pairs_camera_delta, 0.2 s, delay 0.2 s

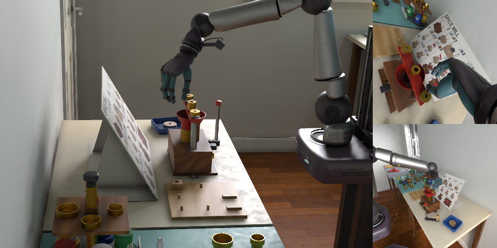R -27 -84 1913, -4 94 35, -70 22 -67, 31, tips 22 27 124, 24 72 126, 7 73 125, -10 41 66, -21 39 60. Base. Camera 801, 4 -93 -35

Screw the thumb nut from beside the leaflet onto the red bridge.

position x=+26 y=-7 z=+26 rotation rx=+0.0 ry=-0.2 rz=+0.1 grip=+4 thumb thumb_x=-10 thumb_y=-5 thumb_z=+0 index index_x=+0 index_y=+0 index_z=+0 middle middle_x=+0 middle_y=+0 middle_z=+0 little little_x=+0 little_y=+0 little_z=-1 | base forward=+0 left=+0 turn_left=+0.0
